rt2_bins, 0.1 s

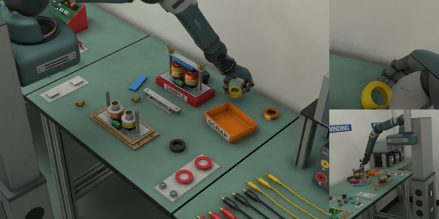R 720 -130 47, 3 17 -99, 90 -44 -5, 45, tips 15 16 124, 24 76 125, 6 76 125. Base. Camera -419 -1095 1136, 50 60 -62, 76 -65 -1

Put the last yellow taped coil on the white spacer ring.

0 127 128 146 128 128 128 175 128 128 128 128 128 128 128 128 128 128 128 128
